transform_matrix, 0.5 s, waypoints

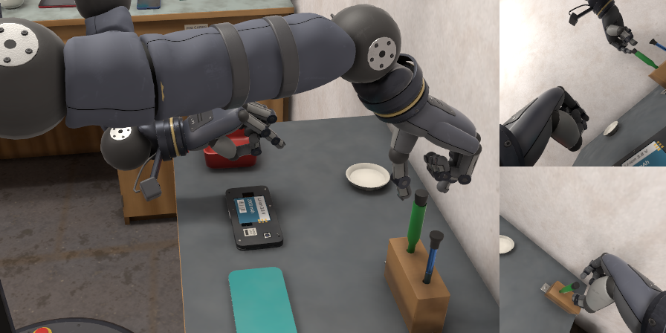R 667 -237 1048, 0 2 -100, 95 31 0, 20, tips 15 23 124, 15 71 125, 6 43 74, -10 40 66, -22 39 60. L 489 -37 977, 83 26 -49, -51 2 -86, 0, tips 21 -44 81, 17 -48 124, 6 -44 74, -10 -40 66, -23 -38 60. Base. Camera 509 -868 1489, -6 83 -56, 100 7 -1
right matrix: -0.307 0.952 -0.005 0.667 0.952 0.307 0.016 -0.237 0.016 0.000 -1.000 1.048; gripper: 0.020; thumb: 0.015 0.023 0.124; index: 0.015 0.071 0.125; middle: 0.006 0.043 0.074; ring: -0.010 0.040 0.066; little: -0.022 0.039 0.060
left matrix: 0.213 -0.510 0.833 0.489 -0.966 0.018 0.258 -0.037 -0.147 -0.860 -0.489 0.977; gripper: 0.000; thumb: 0.021 -0.044 0.081; index: 0.017 -0.048 0.124; middle: 0.006 -0.044 0.074; ring: -0.010 -0.040 0.066; little: -0.023 -0.038 0.060
base: 0.000 0.000 0.000

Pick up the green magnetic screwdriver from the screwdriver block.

right matrix: -0.307 0.952 -0.006 0.667 0.952 0.307 0.020 -0.234 0.020 0.001 -1.000 1.040; middle: 0.006 0.044 0.075; ring: -0.011 0.040 0.066; little: -0.021 0.039 0.060
left matrix: 0.210 -0.513 0.832 0.489 -0.966 0.020 0.256 -0.037 -0.148 -0.858 -0.492 0.976; index: 0.017 -0.048 0.125; middle: 0.006 -0.044 0.075
